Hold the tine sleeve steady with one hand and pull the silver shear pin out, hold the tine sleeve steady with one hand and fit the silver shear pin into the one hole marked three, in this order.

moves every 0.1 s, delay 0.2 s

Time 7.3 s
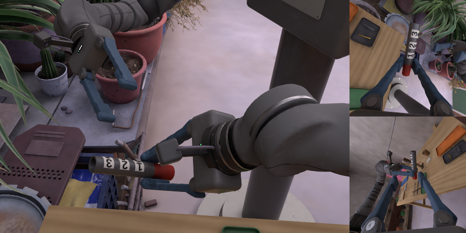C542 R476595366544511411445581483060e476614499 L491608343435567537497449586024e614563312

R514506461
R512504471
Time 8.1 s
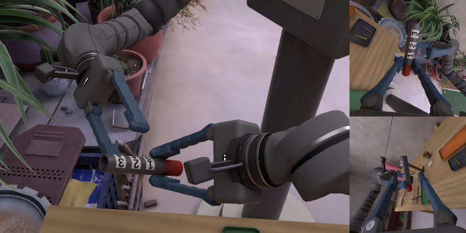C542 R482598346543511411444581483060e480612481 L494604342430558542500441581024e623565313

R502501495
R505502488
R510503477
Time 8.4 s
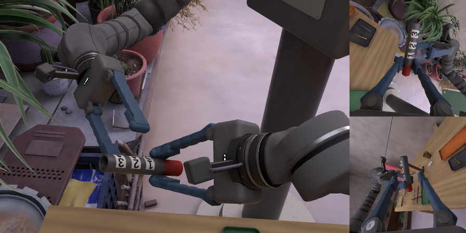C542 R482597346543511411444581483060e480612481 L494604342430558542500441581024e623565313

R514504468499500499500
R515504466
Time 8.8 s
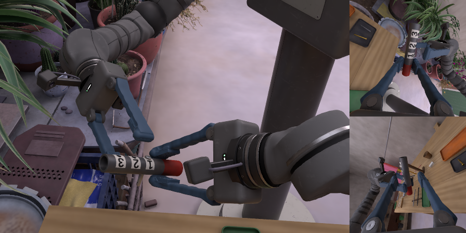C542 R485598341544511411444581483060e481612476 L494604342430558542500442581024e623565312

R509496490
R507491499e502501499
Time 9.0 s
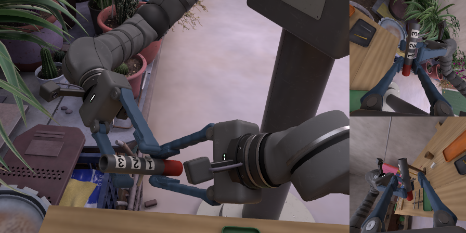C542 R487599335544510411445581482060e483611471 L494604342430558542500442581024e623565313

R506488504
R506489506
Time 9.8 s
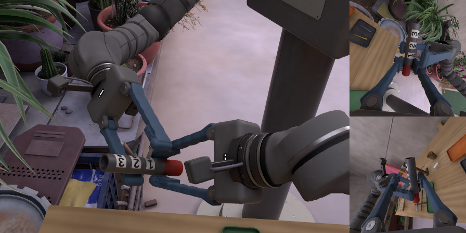C542 R491595335543510410445581483061e484611471 L494604341430558542500442581024e623565313

R494505504513510507500
R496503504516512509500
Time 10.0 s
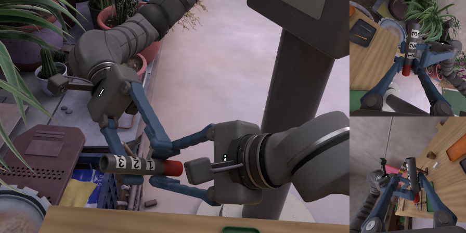C542 R491595335542512410444581485060e483610471 L494604341430558542500441581024e623565313

R496501505517514510500
R498499504518514510500
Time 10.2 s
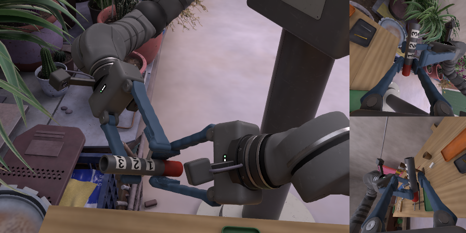C542 R490596335537519409440580492060e480608473 L494604341430558542500441581024e623565313

R499498504518515510500
R500497503518514510500
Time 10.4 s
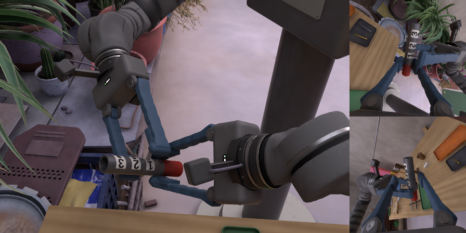C542 R489596336530529409436577504060e477604474 L494604341430558542500441581024e623565313

R500497503518515510500
R500497503518515510500
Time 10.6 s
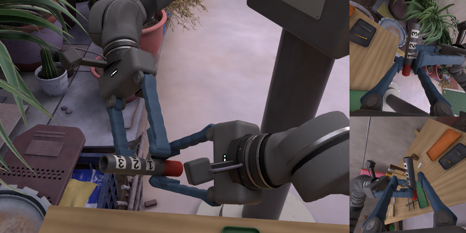C542 R489596337521539410433572516060e474599474 L494604341430558542500441581024e623565313

R500497503518515510500
R501497503518514510500
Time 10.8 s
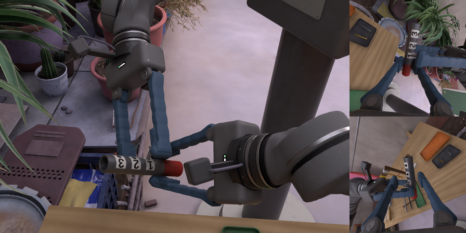C542 R489596337512548413430566528060e472593471 L494604341430558542500441581024e623565313

R501497504518514510476e499445472
R501498503518514510500e503438471
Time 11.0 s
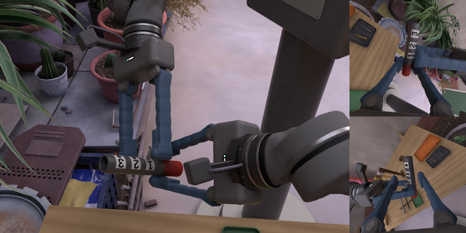C542 R489595338502557418430559539060e471586468 L494604341430558542500442581024e623565313

R500499503518514510500e507433470
R499501502518514510500e514432468
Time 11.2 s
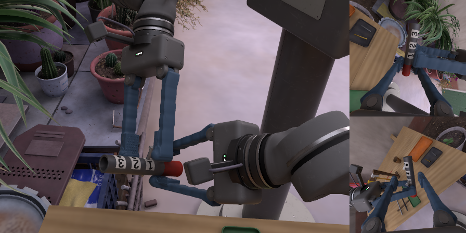C542 R489595338493564424430551550060e470578464 L494604341430558542500442581024e623565313

R500502502517514509500e520436467
R499502502515512508500e522447471
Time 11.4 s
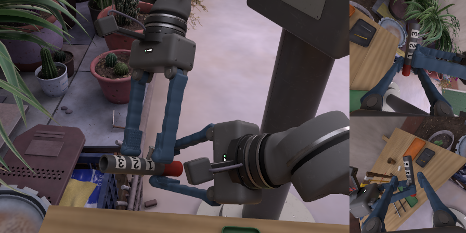C542 R490595338483570431432542560049e471568459 L494604341430558542500442581024e623565313

R499502502512509507500e520460477
R499501501507506504500e514476485
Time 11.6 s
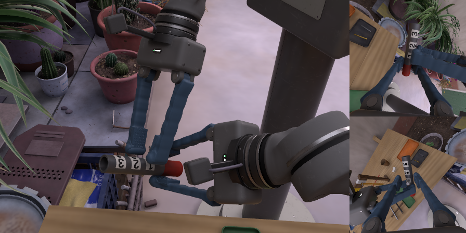C542 R490595339475575439434533568036e474558454 L494604341430558542500442581024e623565313

R499500500504503502500
R500500500
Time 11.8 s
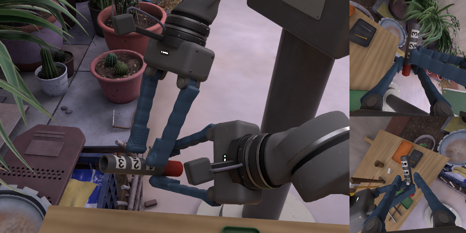C542 R489595339468578447437525574036e477550450 L494604341430558542500442581024e623565313

hold
hold
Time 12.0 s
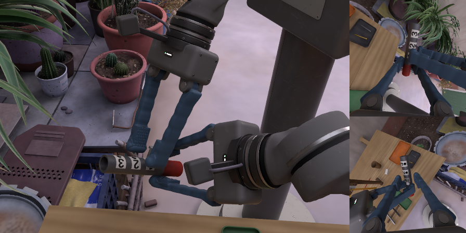C542 R489595339465579450439522576036e479548448 L494604341430558542500441581024e623565313

R500500500500500500486
R500501500
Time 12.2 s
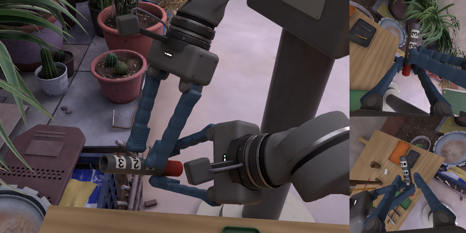C542 R489596339465580450439521576036e479547448 L494604341430558542500441581024e623565313

R500502500
hold
R500502500500500500465
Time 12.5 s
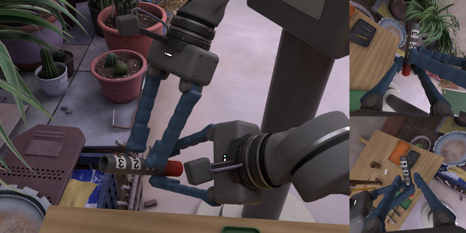C542 R489596339465580450439521576036e479547448 L494604341430558542500441581024e623565313

hold
hold
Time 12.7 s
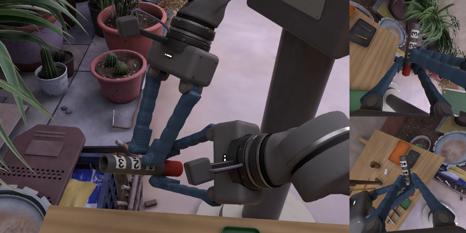C542 R489596339465580450439521576017e479548448 L494604341430558542500441581024e623565313

R500500500
R501498501
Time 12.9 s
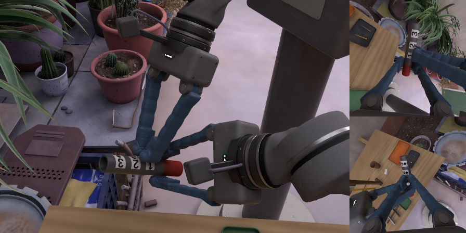C542 R489596339465579450439521576004e479548448 L494604341430558542500441581024e623565313

R503495503
R505490506
R507486509
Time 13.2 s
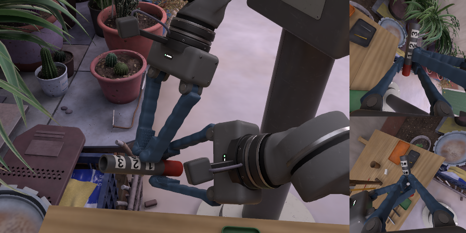C542 R489596339465579450439521576004e479548448 L494604342430558542500441581024e623565313

R507483511
R507482511
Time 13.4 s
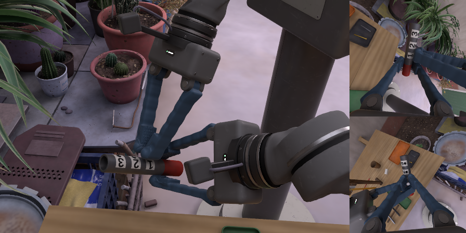C542 R490595340465579450439521576004e479547448 L494604341430558542500442581024e623565313

R505482509500500500500
R502482506
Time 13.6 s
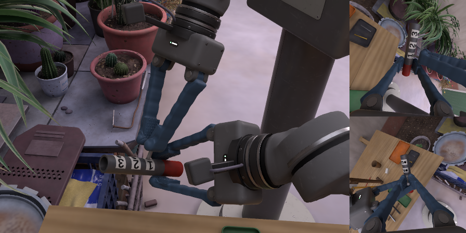C542 R491592342465579450439521576005e478545449 L494604341430558542500442581024e623565313

R496483501
R488483496
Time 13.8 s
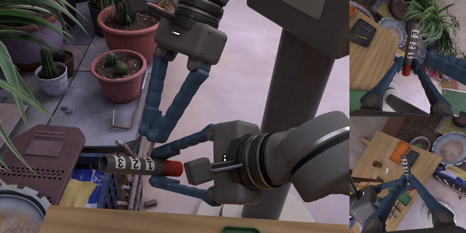C542 R492589343465579450439521576005e478543450 L494604341430558542500441581024e623565313

R482482491
R479483489
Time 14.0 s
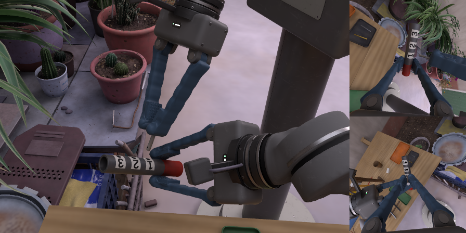C542 R491586343465579450439521576005e478541451 L494604341430558542500441581024e623565313

R481486489
R484491490
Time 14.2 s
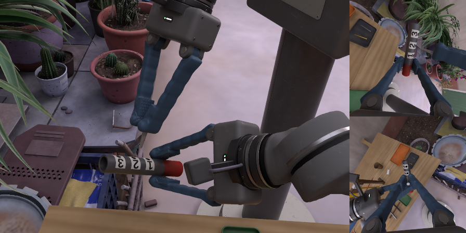C542 R489584342465580450439521576005e478540451 L494604341430558542500442581024e623565313

R490497493
R494501494
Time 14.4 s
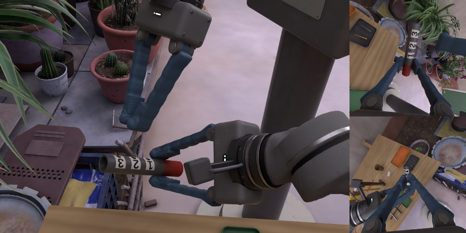C542 R485581340465580450439521576005e479539450 L494604341430558542500442581024e623565313

R496503496
R497503497
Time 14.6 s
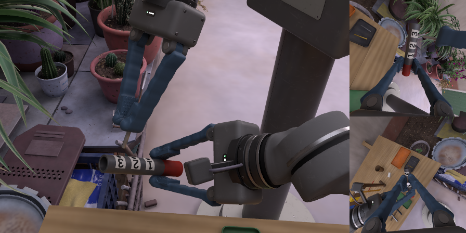C542 R484581339465580450439521576005e479539450 L494604341430558542500442581024e623565313

R499502499
hold
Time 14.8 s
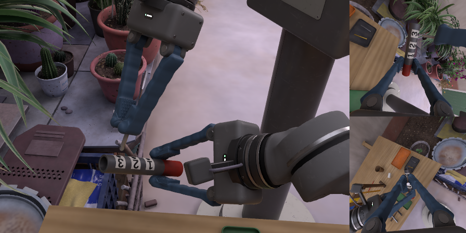C542 R483581338465579450439521576005e480539449 L494604341430558542500442581024e623565313

R500501500
hold
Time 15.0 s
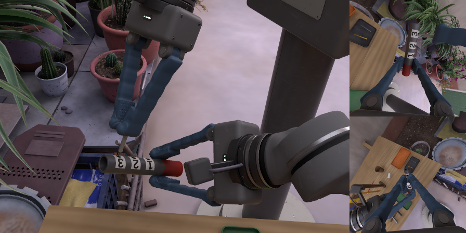C542 R483582338465579450439521576005e480540449 L494604341430558542500441581024e623565313

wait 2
R500500501501500499500
R500501500
R499501500501500498500
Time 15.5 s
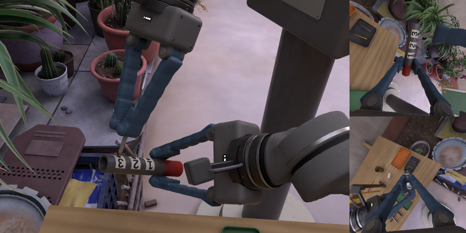C542 R483582338465579450439521576005e480540449 L494604341430558542500441581024e623565313

R499503499
R498504498
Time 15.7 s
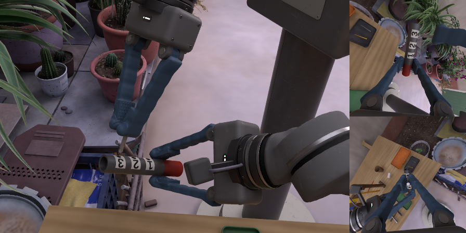C542 R483582338466580451439521576005e480540449 L494604341430558542500441581024e623565313

R498504498
R498504497
